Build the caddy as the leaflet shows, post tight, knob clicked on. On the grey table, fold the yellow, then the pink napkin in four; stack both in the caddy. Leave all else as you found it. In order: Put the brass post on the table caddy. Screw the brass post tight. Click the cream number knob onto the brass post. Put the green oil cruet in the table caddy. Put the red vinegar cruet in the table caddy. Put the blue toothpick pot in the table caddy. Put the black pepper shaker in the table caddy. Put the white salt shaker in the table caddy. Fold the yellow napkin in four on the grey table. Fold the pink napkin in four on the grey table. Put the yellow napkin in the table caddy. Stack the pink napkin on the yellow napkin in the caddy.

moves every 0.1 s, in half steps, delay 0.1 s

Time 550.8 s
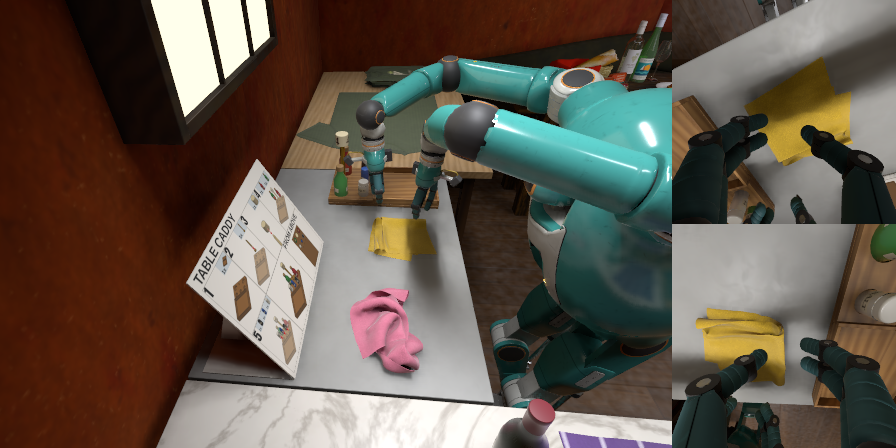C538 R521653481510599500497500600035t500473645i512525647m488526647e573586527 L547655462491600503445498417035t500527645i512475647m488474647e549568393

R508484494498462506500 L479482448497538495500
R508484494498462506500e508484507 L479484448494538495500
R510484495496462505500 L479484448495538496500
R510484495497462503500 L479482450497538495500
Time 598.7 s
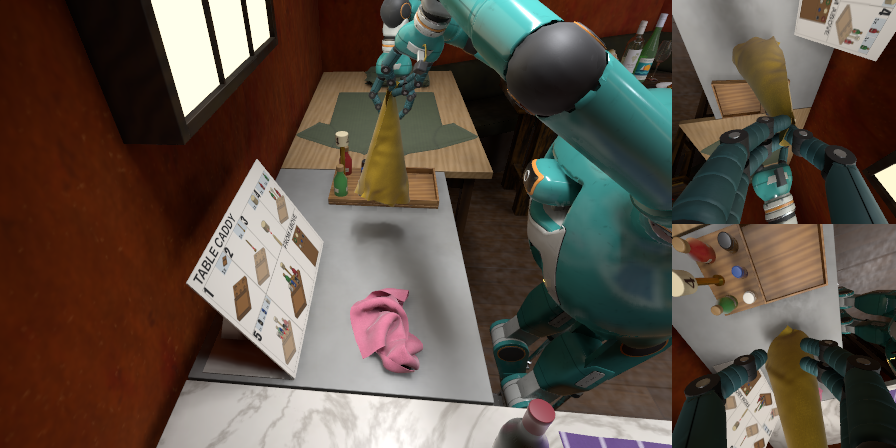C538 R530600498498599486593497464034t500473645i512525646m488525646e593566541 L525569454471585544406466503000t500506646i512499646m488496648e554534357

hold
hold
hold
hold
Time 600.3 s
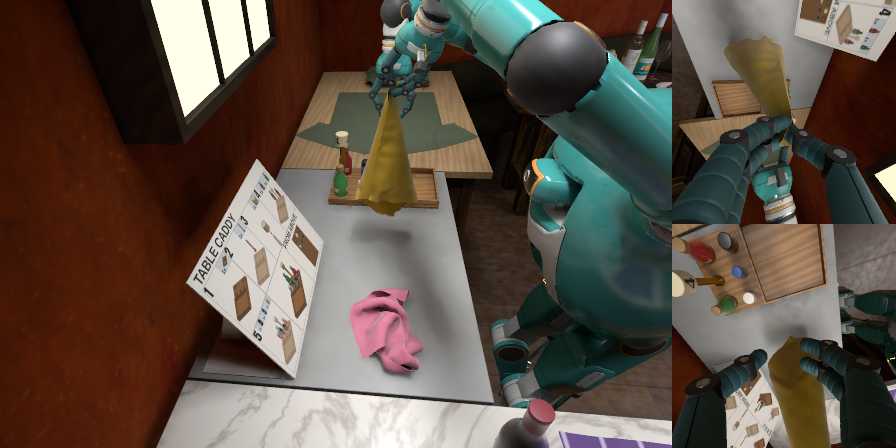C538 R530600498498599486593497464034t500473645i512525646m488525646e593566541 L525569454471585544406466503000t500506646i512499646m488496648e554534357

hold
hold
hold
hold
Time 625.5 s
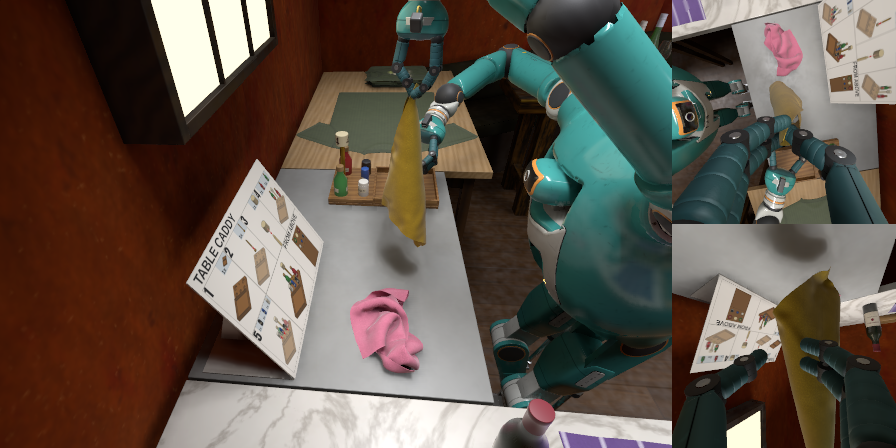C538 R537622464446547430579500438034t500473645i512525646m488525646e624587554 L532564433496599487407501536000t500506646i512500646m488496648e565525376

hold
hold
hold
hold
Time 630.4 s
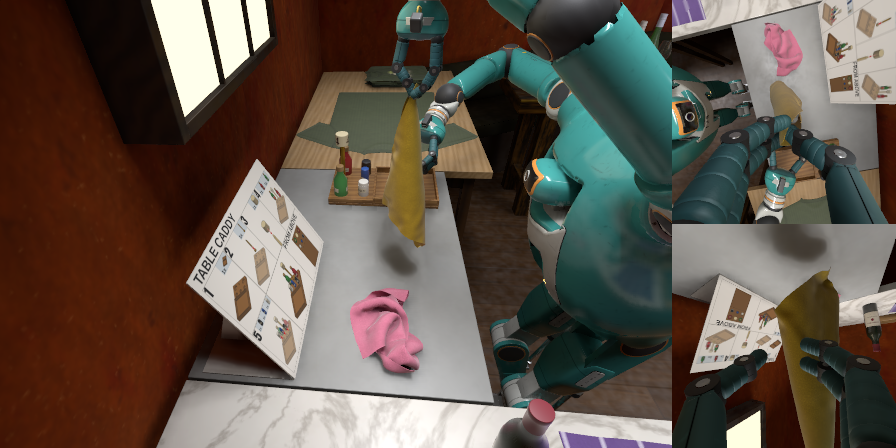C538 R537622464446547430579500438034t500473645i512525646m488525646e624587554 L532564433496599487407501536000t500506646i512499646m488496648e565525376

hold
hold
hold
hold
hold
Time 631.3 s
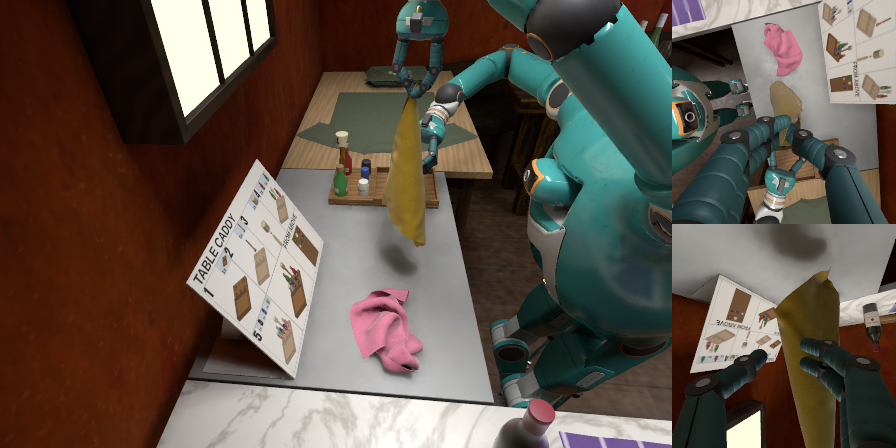C538 R537622464446547430579500438034t500473645i512525646m488525646e624587554 L532564433496599487407501536000t500506646i512499646m488496648e565525376

hold
hold
hold
hold
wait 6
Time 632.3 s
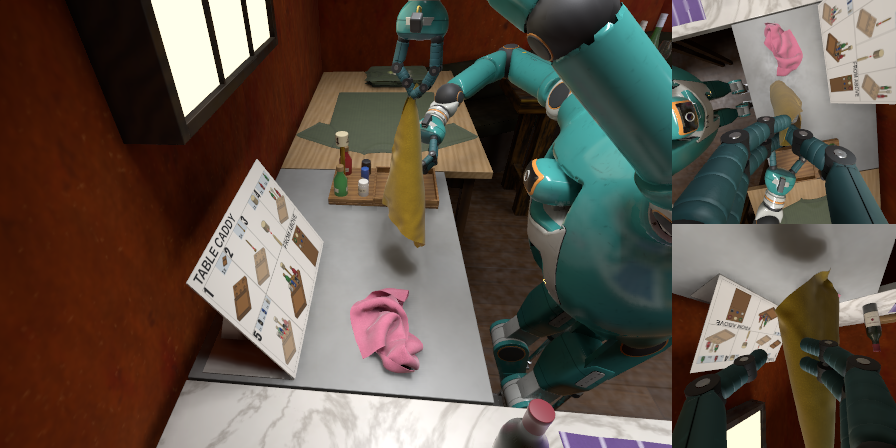C538 R537622464446547430579500438034t500473645i512525646m488525646e624587554 L532564433496599487407501536000t500506646i512499646m488496648e565525376

hold
hold
hold
hold
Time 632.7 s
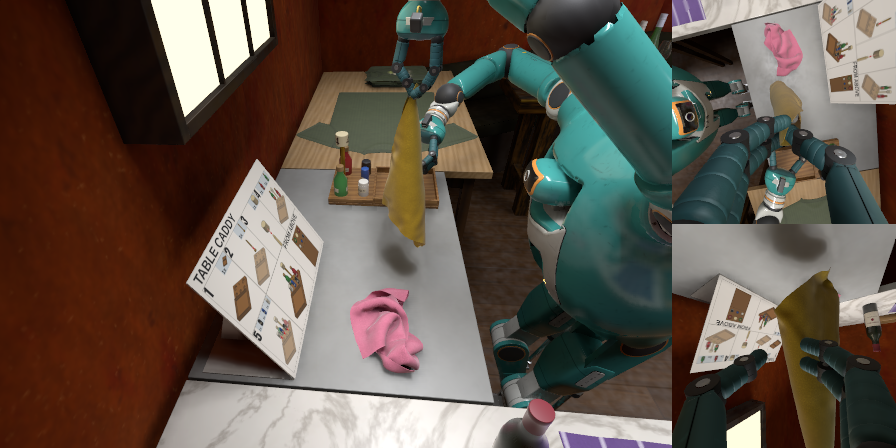C538 R537622464446547430579500438034t500473645i512525646m488525646e624587554 L532564433496599487407501536000t500506646i512499646m488496648e565525376

hold
hold
hold
hold
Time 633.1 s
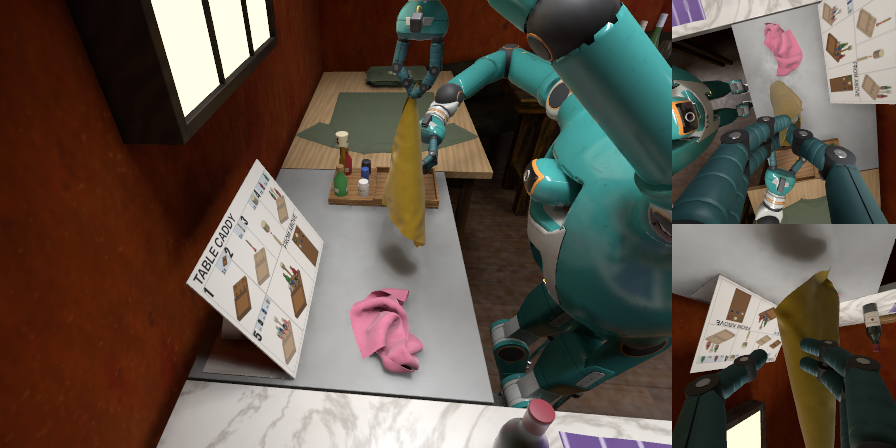C538 R537622464446547430579500438034t500473645i512525646m488525646e624587554 L532564433496599487407501536000t500506646i512499646m488496648e565525376

hold
hold
hold
hold
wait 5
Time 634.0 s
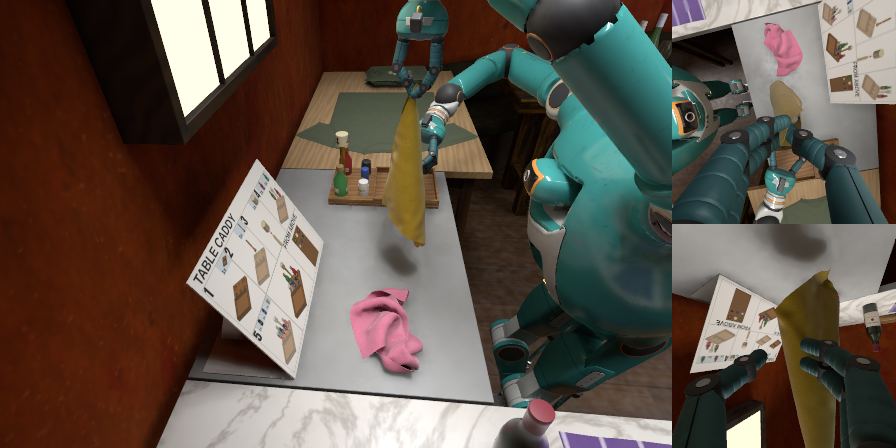C538 R537622464446547430579500438034t500473645i512525646m488525646e624587554 L532564433496599487407501536000t500506646i512499646m488496648e565525376

hold
hold
hold
hold
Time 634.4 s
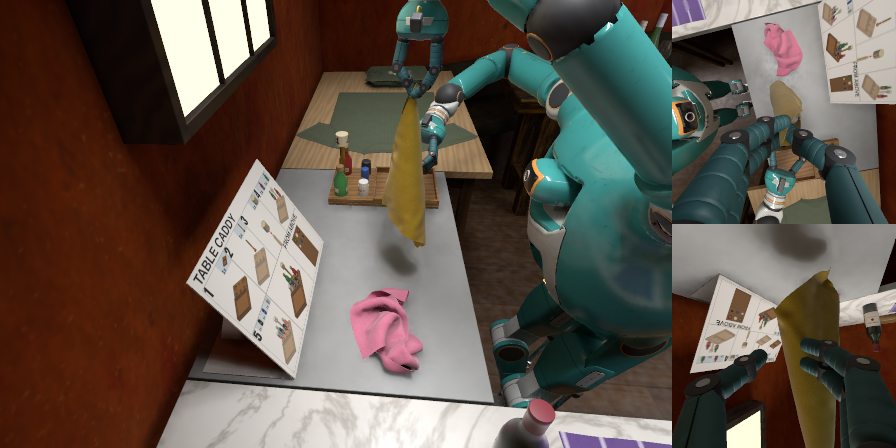C538 R537622464446547430579500438034t500473645i512525646m488525646e624587554 L532564433496599487407501536000t500506646i512499646m488496648e565525376

R506504518503498500500 L500506518506496500500
R511508539505494497500 L500514540514492499500
R519512564507490495500 L501522557520490499500
R524516582510486495500e550480504 L500526564521490500500
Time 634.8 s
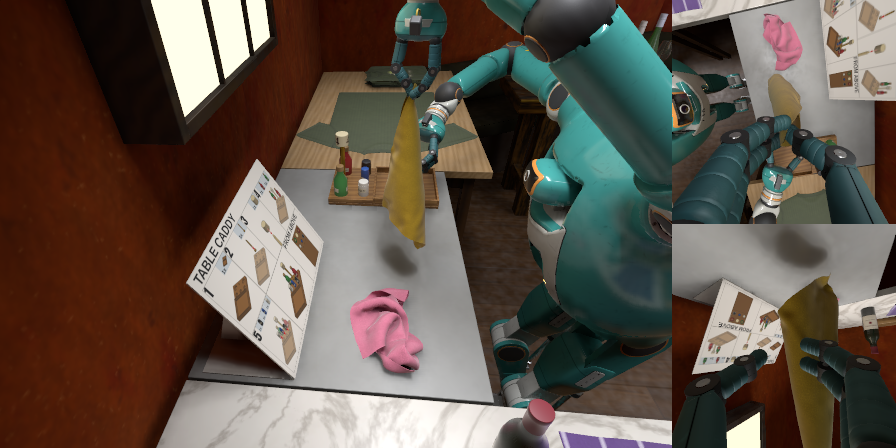C538 R538623468448549431580500440034t500473645i512525646m488525646e627585554 L532565437496600492406499534000t500506646i512499646m488496648e565526377

R528516590511482494500 L496528563521490500500
R529514591511480494500e540524503 L491530556521490500500
R528516593514482493500e537554503 L485534545518490500500
R526518589514484493500 L481532534516492500500
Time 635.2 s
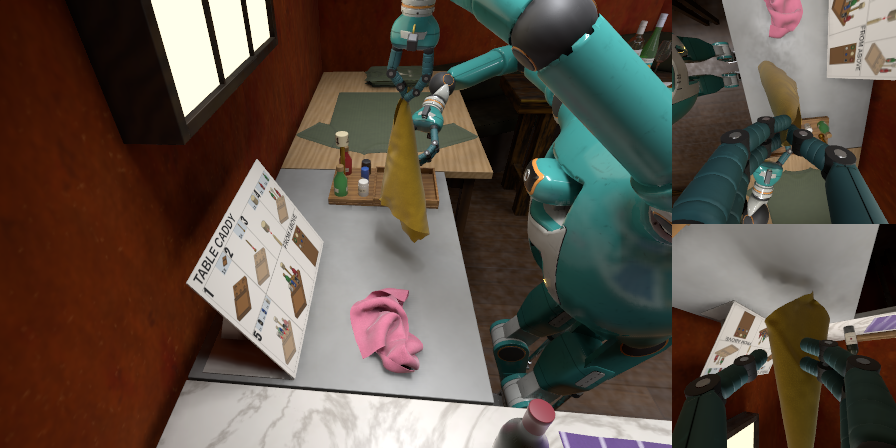C538 R544627486459557429587500450034t500473645i512525646m488525646e638584555 L531571450497600507404495526000t500506646i512499646m488496648e563530381

R521516571510488495500e514534499 L476534524511494502500
R515510547507490495500e504532498 L473534516509496502500
R507506525 L468540509507496501500
L465542507507496501500
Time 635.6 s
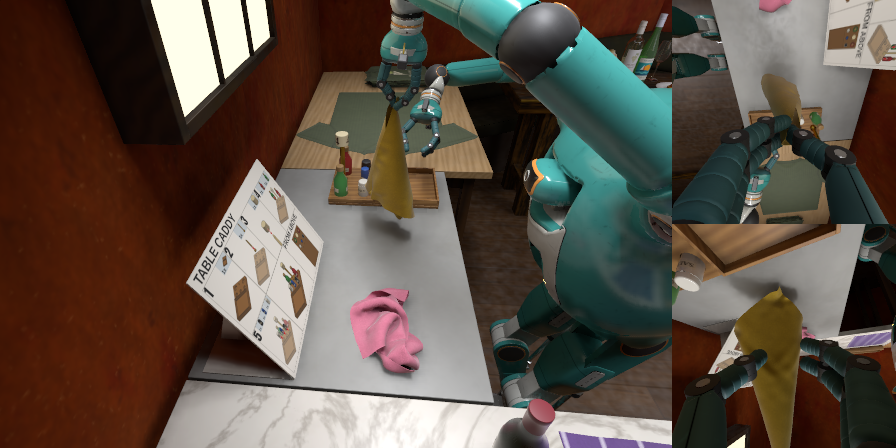C538 R549630502468563430591500458034t500473645i512525646m488525646e642593555 L526579456496599515403492521000t500506646i512499646m488496648e559534381

R500502500 L462542504
L463540503506498502500
L462540504506496502500
L462540501506496502500
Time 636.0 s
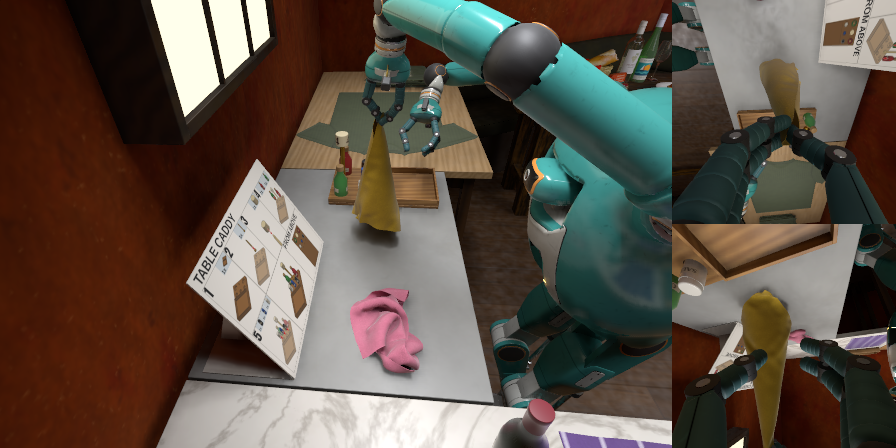C538 R550630503469564430591500459034t500473645i512525646m488525646e642594555 L518588458494598519402491519000t500506646i512499646m488496648e556540381

L462540504506498502500
L462540504506498502500
L465538504504496501500
L472534502503496503500
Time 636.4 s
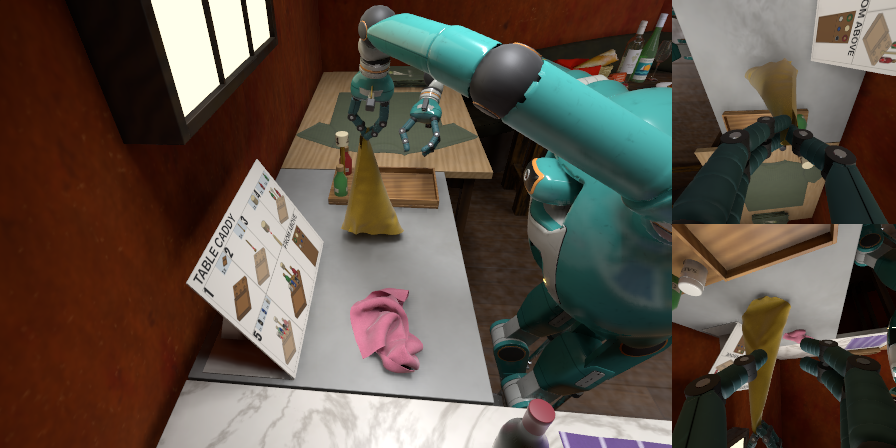C538 R550630503469564430591500459034t500473645i512525646m488525646e642594555 L510597459493597523402489516000t500506646i512500646m488496648e552546382

L483520501
hold
hold
hold
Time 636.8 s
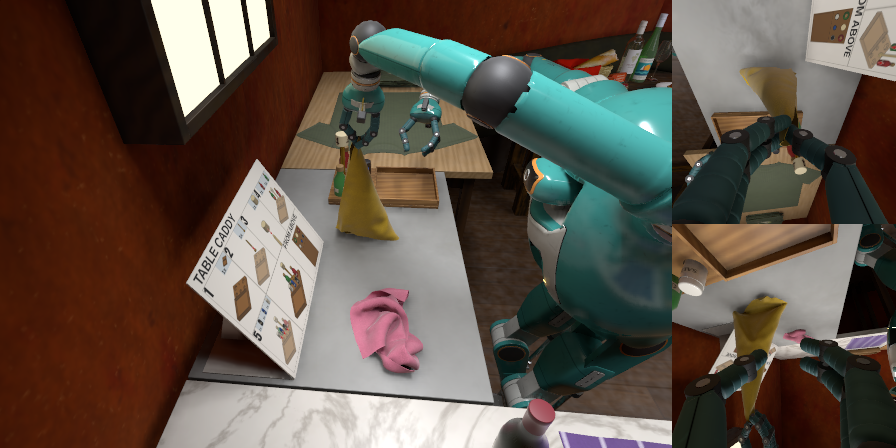C538 R549630503469564430591500459034t500473645i512525646m488525646e642594555 L506601459491597524402488514000t500506646i512499646m488496648e551549382

hold
hold
hold
hold
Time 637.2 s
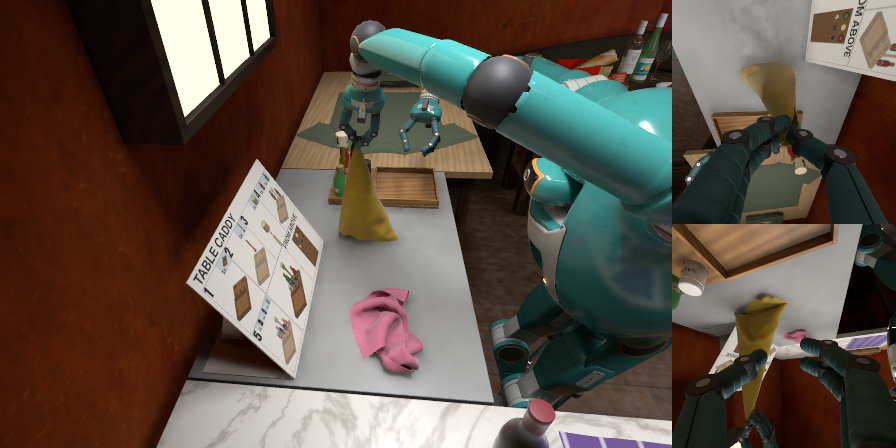C538 R550630503469564430591500459034t500473645i512525646m488525646e642594555 L506601459491597524402488514000t500506646i512499646m488496648e551549382

hold
hold
hold
hold
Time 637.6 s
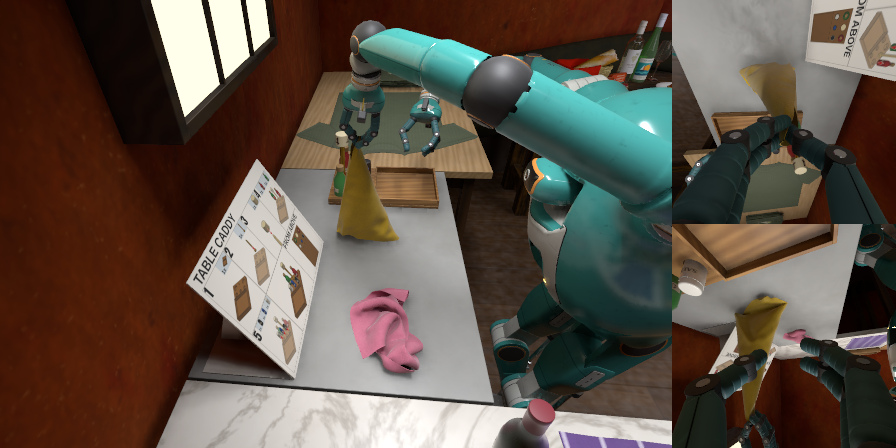C538 R550630503469564430591500459034t500473645i512525646m488525646e642594555 L506601459491597524402488514000t500506646i512499646m488496648e551549382

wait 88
L503500497500508500500
L507500495499516502500
L509500492498526506500
L514500491496532507500
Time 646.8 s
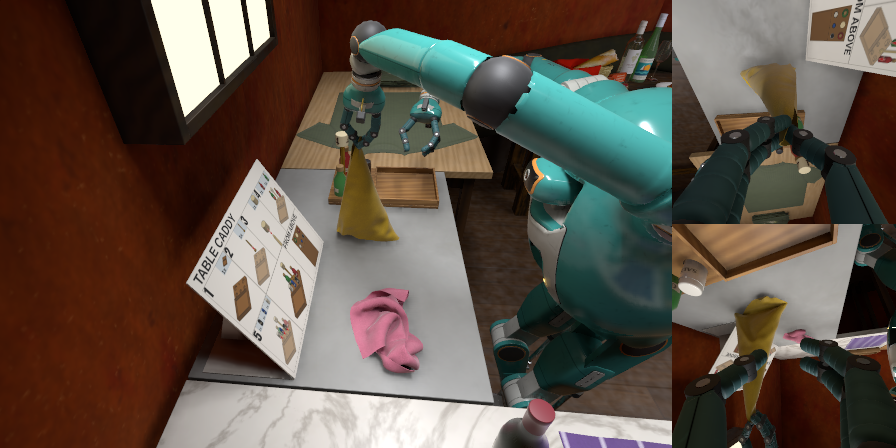C538 R550630503469564430591500459034t500473645i512525646m488525646e642594555 L506601458492597524403487520000t500506646i512500646m488496648e550549381

L515500489496536507500
L515500486496538507500
L515500486496538507500
L515500489496538507500
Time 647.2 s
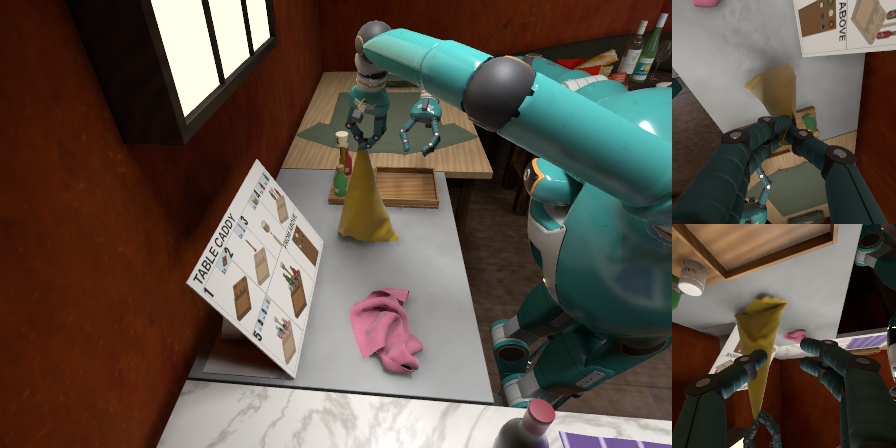C538 R550630503469564430591500459034t500473645i512525646m488525646e642594555 L509601456493597524412483545000t500506646i512500646m488496648e550548377

L515500489496538507500
L516500488496538507500
L516500488496538507500
R498502499 L516500488495538506500
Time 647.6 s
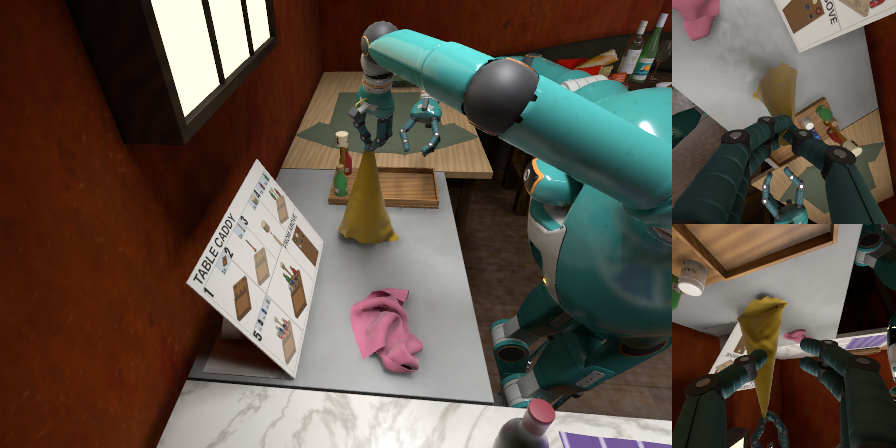C538 R550630503469564430591500459034t500473645i512525646m488525646e642594555 L513601453494597523430480568000t500506646i512500646m488496648e549547373

R491510489500498500500 L513500488495538506500
R479518479500496500500 L513500488496538507500e500494484
R472522471500496500500 L516502488498538506500
R471524469500496500500 L516500488498536506500
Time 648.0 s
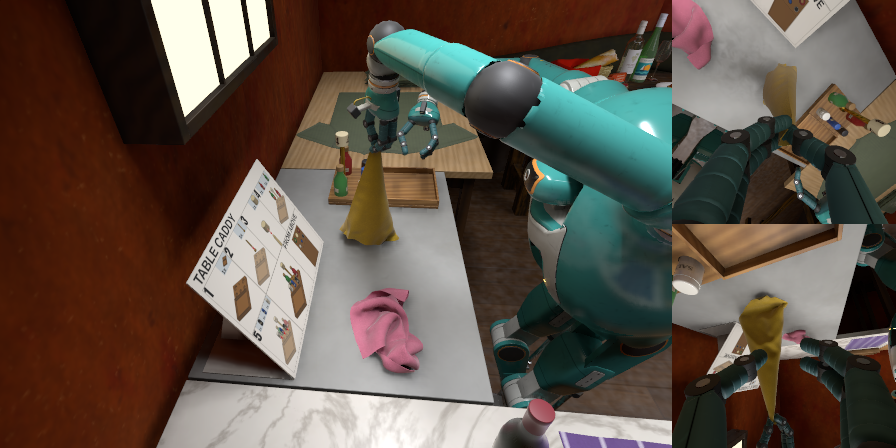C538 R547632500470564429592500460034t500473645i512525646m488525646e639595555 L516601451495598521453479586000t500506646i512500646m488496648e548547370

R471526467500494500500 L515498489496536507500
R471526467502494501500 L515500489496538507500
R469526468502496501500 L516502488496538507500
R469526468500496500500 L515500486496538507500
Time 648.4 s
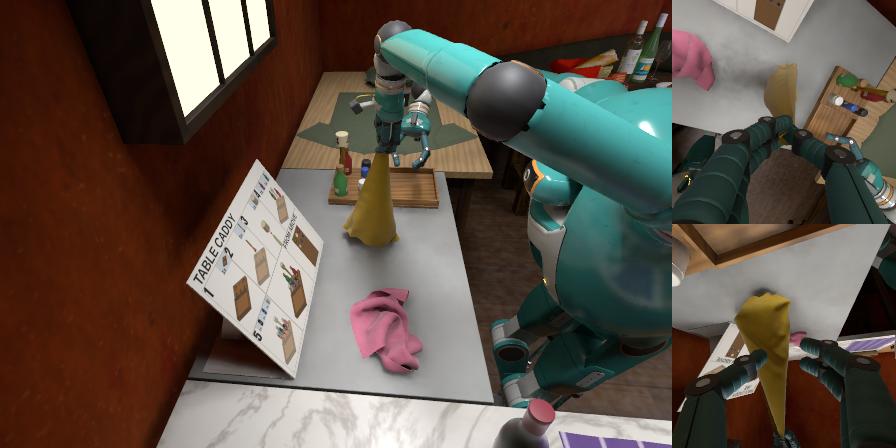C538 R541638493473564428593500464034t500473645i512525646m488525646e630601554 L519601448495598519480480596000t500506646i512500646m488496648e548547367

R471526467500494500500 L513498488496538507500
R471526467500494500500 L515500489496538507500
R469526465500496500500e458526485 L516500488496536507500
R471526467500496500500e459522483 L515500489496534507500
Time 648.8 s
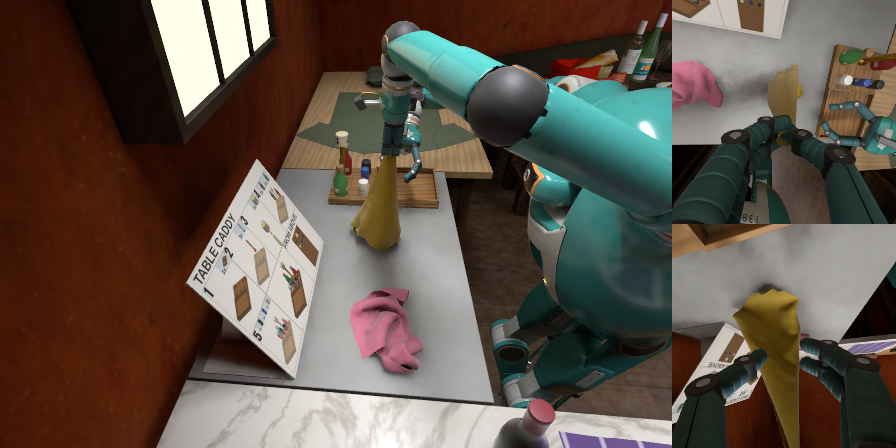C538 R534643486476564427595500468034t500473645i512525646m488525646e620609551 L523601445495598518509483598000t500505646i512500647m488496648e547547364

R472524471500496500500 L511500491498528506500
R477520475500496500500 L508500494497520503500
R486514485 L504502495499510502500
L503500500500504500500
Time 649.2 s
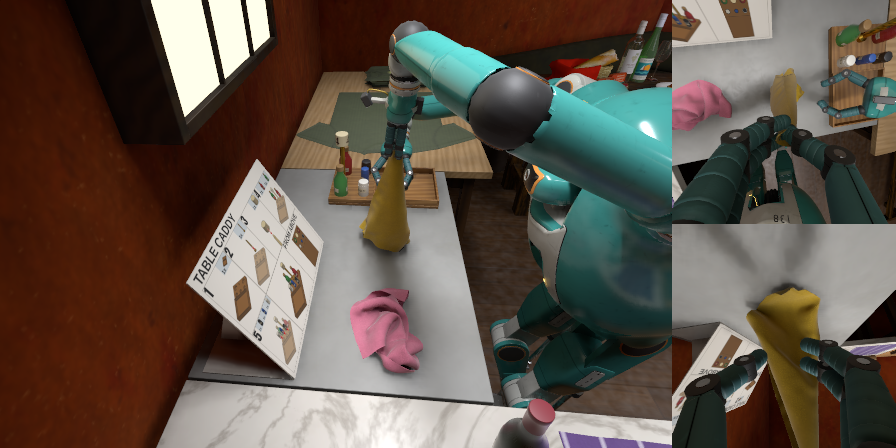C538 R528649479478564426596500472034t500473645i512525646m488525646e612614547 L525601443494598517530486594000t500505645i512499647m488496648e547547362

R500500500502500501500
hold
hold
hold
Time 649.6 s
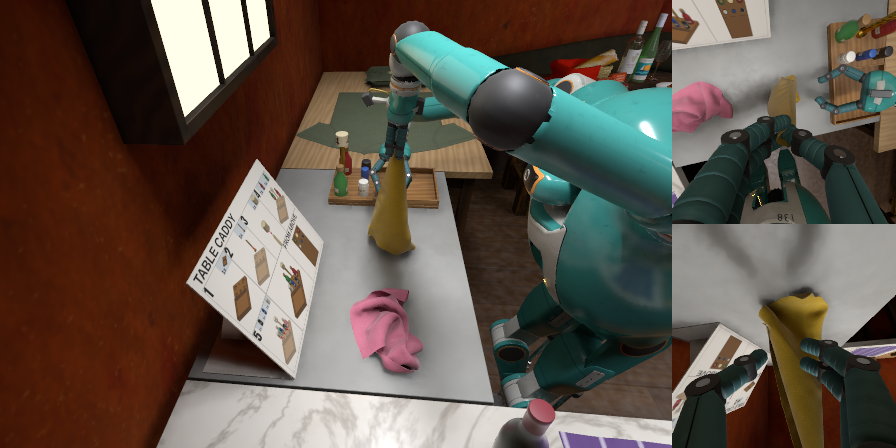C538 R528649479478565427596500472034t500473645i512525646m488525646e611615546 L525601443495598517532486594000t500505645i512499647m488496648e547547362

hold
hold
hold
hold
